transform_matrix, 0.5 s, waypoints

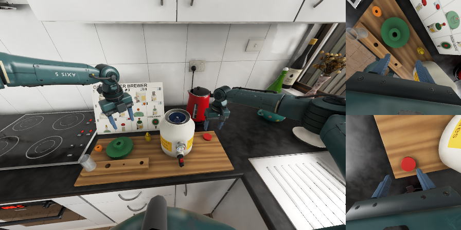R 555 -281 89, 1 0 -100, 1 100 0, 69. L 524 165 200, 0 -1 -100, 61 -79 0, 68. Base. Camera 115 -10 535, 79 -9 -61, -11 -99 0
right matrix: -1.000 0.006 0.006 0.555 0.006 1.000 0.001 -0.281 -0.006 0.001 -1.000 0.089; gripper: 0.069
left matrix: 0.792 0.610 -0.001 0.524 0.610 -0.792 -0.007 0.165 -0.005 0.005 -1.000 0.200; gripper: 0.068
base: 0.000 0.000 0.000

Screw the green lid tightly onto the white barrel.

right matrix: -1.000 0.007 0.005 0.555 0.007 1.000 -0.001 -0.281 -0.005 -0.001 -1.000 0.089
left matrix: 0.030 1.000 -0.001 0.524 1.000 -0.030 0.001 0.220 0.001 -0.001 -1.000 0.161
